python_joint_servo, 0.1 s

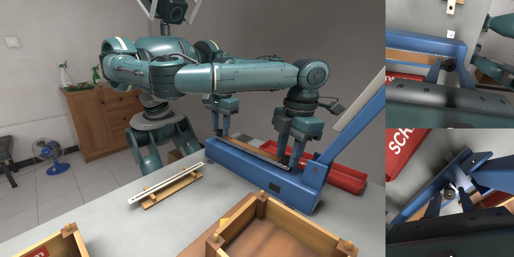R joints 87 2 -85 49 -96 92 -13, 578 -13 890, 0 -1 -100, 87 -50 0, 40. L joints 85 14 -86 110 -94 95 1, 348 -10 889, 0 1 -100, -100 8 0, 39. Torso joints 327. Base. Camera 714 -455 1149, -69 60 -40, 66 75 -2
right.servo_j([1.523, 0.029, -1.481, 0.855, -1.668, 1.613, -0.231])
right.gripper.move(0.040)
left.servo_j([1.477, 0.252, -1.498, 1.916, -1.640, 1.662, 0.011])
left.gripper.move(0.039)
torso.move(0.327)
base.move(0.000, 0.000, 0.000)

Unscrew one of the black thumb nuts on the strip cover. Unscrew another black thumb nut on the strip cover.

right.servo_j([1.525, 0.029, -1.484, 0.855, -1.664, 1.612, -0.329])
right.gripper.move(0.014)
left.servo_j([1.475, 0.253, -1.495, 1.917, -1.640, 1.665, 0.107])
left.gripper.move(0.015)
